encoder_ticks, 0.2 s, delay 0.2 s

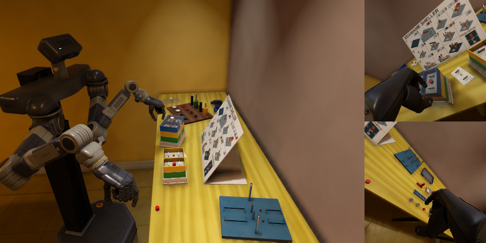R joints 70 87 -58 72 71 -81 -15, 546 -506 242, 3 -24 -97, 99 14 -1, 39, tips 15 9 124, 15 84 125, 6 43 74, -10 40 66, -22 39 60. L joints -65 66 59 123 -65 -89 -22, 453 180 184, 10 3 -99, -93 -36 -11, 15, tips 15 -26 124, 15 -68 126, 6 -44 74, -10 -40 66, -22 -39 59. Torso joints 562. Base. Camera 847 -990 795, -19 87 -46, 98 20 -2
2842,3043,1387,2872,2860,1129,1875,39,15,9,124,15,84,125,6,43,74,-10,40,66,-22,39,60,1313,2800,2718,3445,1314,1039,1803,15,15,-26,124,15,-68,126,6,-44,74,-10,-40,66,-22,-39,59,562,0,0,2048

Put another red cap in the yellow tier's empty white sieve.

2843,3041,1386,2874,2858,1131,1875,39,15,9,124,15,83,125,6,43,74,-10,40,66,-21,39,60,1425,2807,2746,3526,1299,1040,1744,16,15,-25,124,15,-68,126,6,-44,74,-10,-40,66,-21,-39,59,564,0,0,2048
